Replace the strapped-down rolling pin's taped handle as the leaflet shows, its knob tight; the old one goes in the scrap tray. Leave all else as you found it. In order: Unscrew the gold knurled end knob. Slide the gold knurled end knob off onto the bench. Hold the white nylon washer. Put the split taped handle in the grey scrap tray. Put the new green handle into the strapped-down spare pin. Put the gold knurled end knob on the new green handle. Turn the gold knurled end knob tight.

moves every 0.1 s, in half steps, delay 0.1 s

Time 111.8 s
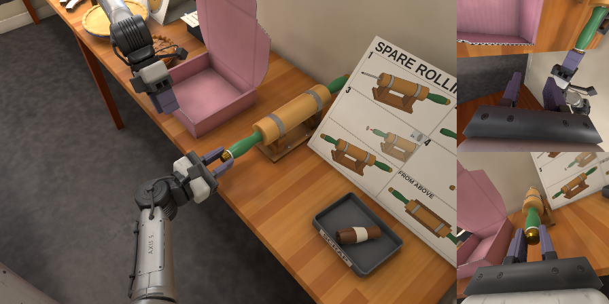C553 R496646359578500562556544430024e465624252 L461639388536582455551442436042e398593476

R500500500590500571500
R500500500591500570500e473530492
R500500500590500569500
R500500500588500570500
R500500500588500570500
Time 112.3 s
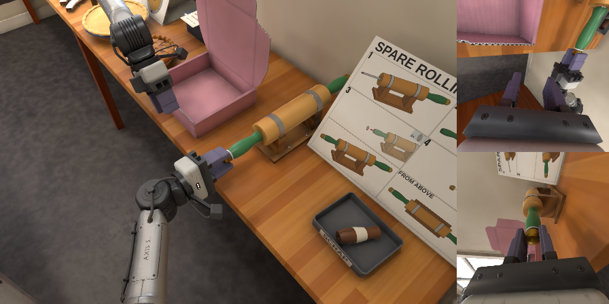C553 R496646359578500562506600493024e457632250 L461638388536582455551442436042e398593476

R500500500590500569500e466534497
R500500500590502569500
R500500500588500570500
R500500500590500571500e458536503
R500500500588500570500
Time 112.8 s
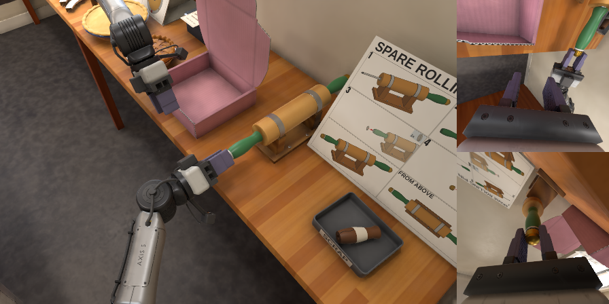C553 R496646359578500562450560563024e447642250 L461638388536582455551442436042e398593476

R500500500590500569500e453540509
R500500500590500569500
R500500500590500569500
R500500500591500570500e440544523
R500500500588500570500
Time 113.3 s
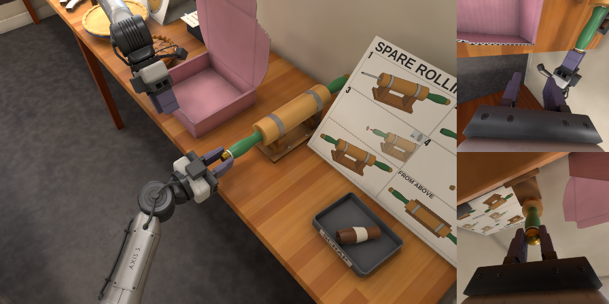C553 R496646359578500562442463573024e433653254 L461638388536582455551442436042e398593476

R500500500588500570500
R500500500590500569500e430544540
R500500500590502569500
R500500500588500570500
R500500500590500569500e440530547
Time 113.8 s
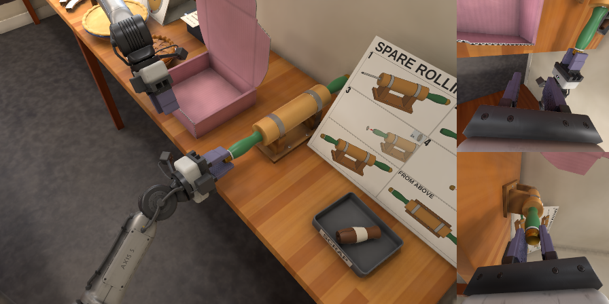C553 R496646359578500562489402514026e416664263 L461638388536582455551442436042e398593476

R500500500574500556500
R498500501538500530500
hold
hold
hold
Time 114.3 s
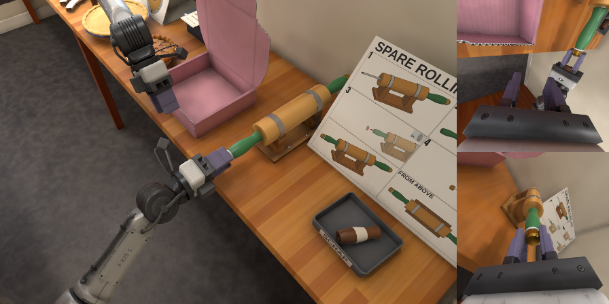C553 R496646359578500562514403482024e410666268 L461638388536582455551442436042e398593476

R500500500520502515500
R500500500540500533500
R500500500550500540500
R500500500549500539500
R500500500536500526500e472508530
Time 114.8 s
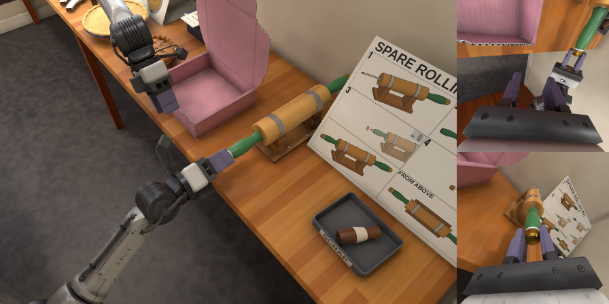C553 R496646359578500562537419455025e405668274 L461638388536582455551442436042e398593476

hold
hold
hold
R500500500500500500540
R500500500501500502540
R500500500501500502540
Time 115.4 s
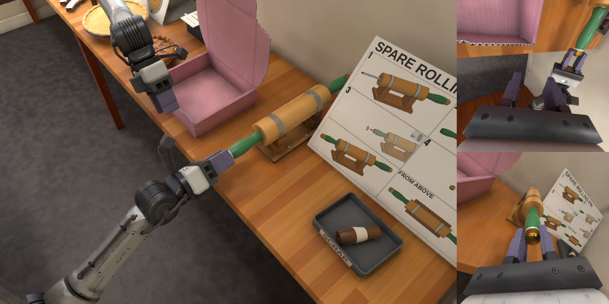C553 R496646359578500562540424450025e403669276 L461638388536582455551442436042e398593476

R500500500501500502540
R500500500500500500538
R499500498
R490500492
R477500482
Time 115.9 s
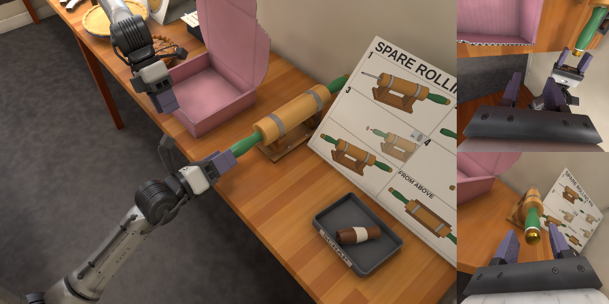C553 R496646359578500562541424449064e402669275 L461638388536582455551442436042e398593476

R460496464
R449490448
R444480432
R450472425e455476422
R463474438e468476434
